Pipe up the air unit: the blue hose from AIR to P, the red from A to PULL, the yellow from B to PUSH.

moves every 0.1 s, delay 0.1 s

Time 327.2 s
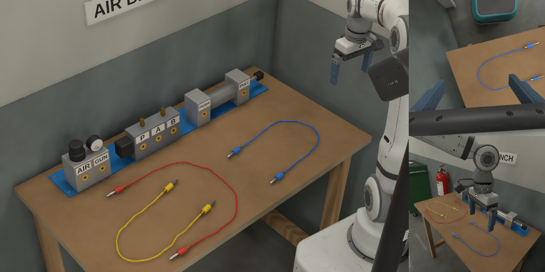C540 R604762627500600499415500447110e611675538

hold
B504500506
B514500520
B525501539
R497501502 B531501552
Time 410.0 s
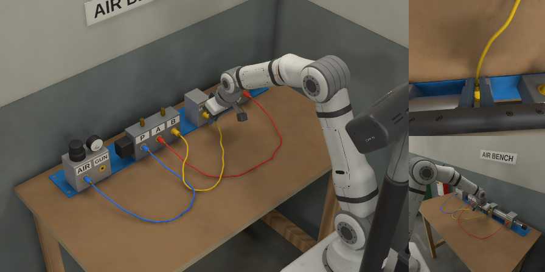C540 R506821649472591531425500434008e573721567

R500500500500500499518
hold
hold
hold
hold
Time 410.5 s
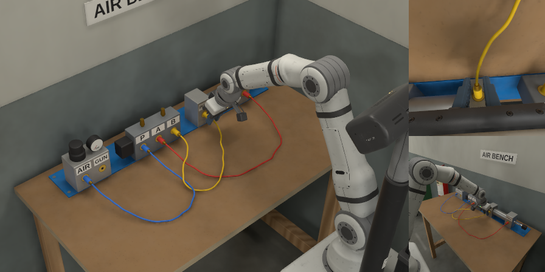C540 R506821649473591531425501434025e572721567

hold
R501499499
R503492496
R507483492
R511473487
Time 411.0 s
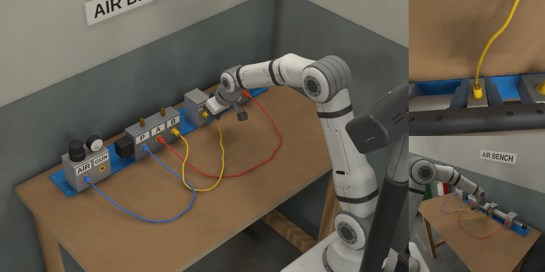C540 R507819648473591531425501434026e573721566

R515467483
R519465479
R521467477499500500534
R522470475
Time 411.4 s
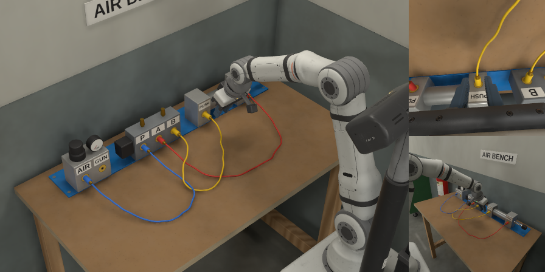C540 R513805640473591532425501434026e581715556

R521473475
R517479480500500500500
R512486486
R506493493
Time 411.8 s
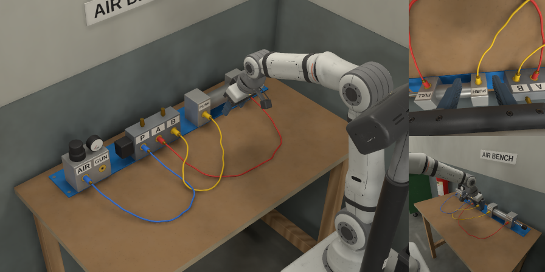C540 R521795631473591531425500434058e591711544

hold
hold
hold
hold
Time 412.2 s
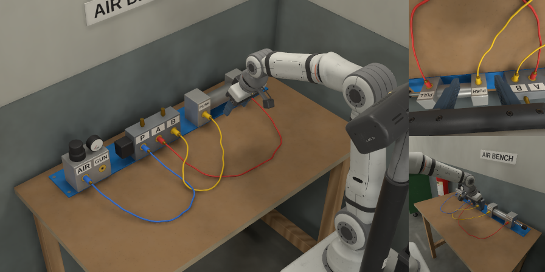C540 R522794630473591531425500434060e593710542

hold
hold
hold
hold
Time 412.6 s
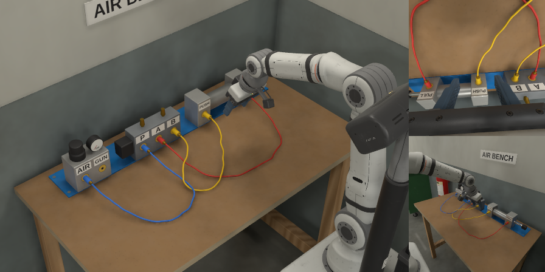C540 R522794630473591531425500434060e593710542

hold
hold
hold
hold
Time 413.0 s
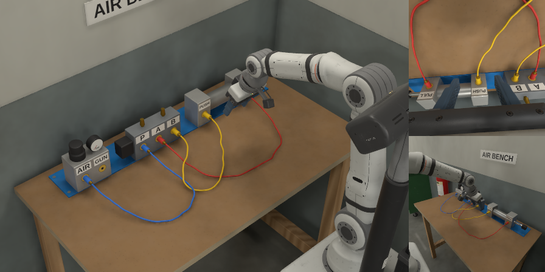C540 R522794630473591531425500434060e593710542

done
